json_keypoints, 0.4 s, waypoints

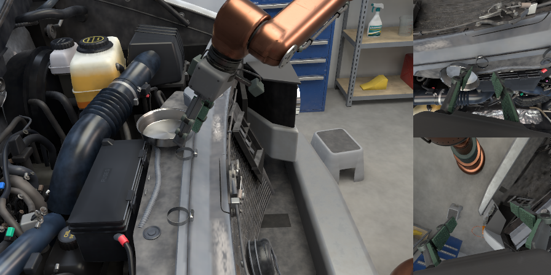R 505 77 1418, 0 0 -100, 0 100 0, 138. L 556 824 1162, 42 18 -89, -32 95 5, 57. Camera 20 1259 1575, 63 -57 -53, -70 -71 -6
{"right": {"points": [505.2, 76.9, 1538.3, 505.2, -2.2, 1418.4, 505.1, 155.8, 1418.3]}, "left": {"points": [505.8, 801.8, 1268.9, 543.2, 860.5, 1163.8, 568.0, 787.3, 1160.2]}}

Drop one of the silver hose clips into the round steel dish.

{"right": {"points": [505.0, 76.7, 1538.4, 505.1, -2.3, 1418.4, 505.0, 155.7, 1418.4]}, "left": {"points": [516.6, 803.9, 1220.5, 554.3, 862.3, 1115.3, 578.8, 789.1, 1111.9]}}
